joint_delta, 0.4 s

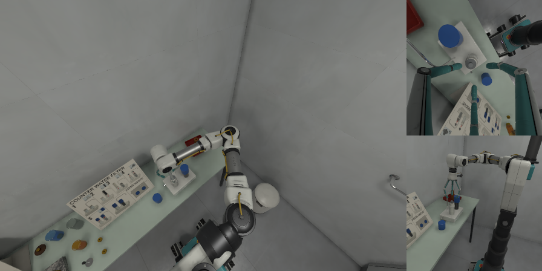R joints 90 44 -93 126 87 -88 -37, 471 -114 1020, 0 0 -100, -49 87 0, 69, tips 0 -41 199, 36 20 199, -35 20 199. Torso joints 445. Base. Camera 39 -54 1962, 47 -37 -80, -62 -79 0

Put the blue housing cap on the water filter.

R495420485468489515280507t500497500i503502500m497502500 B500500500
